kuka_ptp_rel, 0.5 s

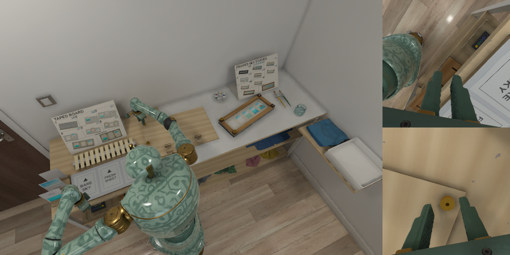R joints 82 26 -50 56 104 -131 154, 647 -291 68, 0 0 -100, 100 5 0, 36. L joints 78 81 -53 139 143 -127 13, 343 328 146, 0 0 -100, 100 2 0, 14. Torso joints 248. Base. Camera -324 152 1382, 40 -41 -82, -73 -69 -1

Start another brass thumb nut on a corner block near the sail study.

R: PTP_REL {A1 -2.70, A2 0.50, A3 0.82, A4 -1.84, A5 -4.80, A6 5.11, A7 -5.81}
L: PTP_REL {A1 -0.03, A2 0.02, A3 0.00, A4 -0.03, A5 -0.03, A6 0.03, A7 -0.06}
